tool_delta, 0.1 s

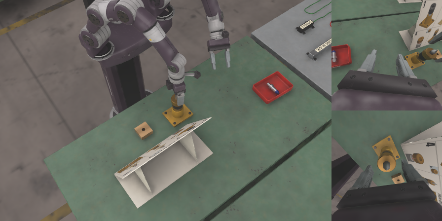R -5 1212 860, 0 100 0, 31 0 -95, 80. L 199 1159 981, 11 64 -76, -99 0 -15, 56. Base. Camera 1379, -4 84 54, 100 5 0

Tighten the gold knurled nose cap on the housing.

R491502465499504503500 L500500500
